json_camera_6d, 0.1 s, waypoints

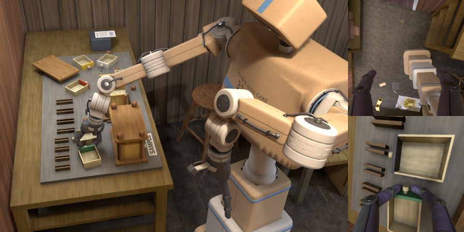R -357 124 1733, -35 73 58, 86 1 51, 21, tips 0 -19 146, 0 18 146. L 108 216 1175, -4 79 61, -47 -56 69, 126, tips 0 75 146, 0 -74 147. Base. Camera 1205, 4 -79 -61
{"right": {"position": [-0.357, 0.124, 1.733], "rotation": [-0.368, -0.679, 0.636, 0.863, 0.005, 0.505], "gripper": 0.021, "thumb": [0.000, -0.019, 0.146], "index": [0.000, 0.018, 0.146]}, "left": {"position": [0.108, 0.216, 1.175], "rotation": [-0.884, 0.254, -0.392, -0.465, -0.556, 0.689], "gripper": 0.126, "thumb": [0.000, 0.075, 0.146], "index": [0.000, -0.074, 0.147]}, "base": [0.000, 0.000, 0.000]}

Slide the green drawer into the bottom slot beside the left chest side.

{"right": {"position": [-0.357, 0.123, 1.733], "rotation": [-0.362, -0.681, 0.636, 0.864, 0.011, 0.504], "gripper": 0.019, "thumb": [0.000, -0.017, 0.146], "index": [0.000, 0.016, 0.146]}, "left": {"position": [0.108, 0.216, 1.175], "rotation": [-0.884, 0.254, -0.393, -0.465, -0.557, 0.688], "gripper": 0.126, "thumb": [0.000, 0.075, 0.146], "index": [0.000, -0.074, 0.147]}, "base": [0.000, 0.001, 0.000]}
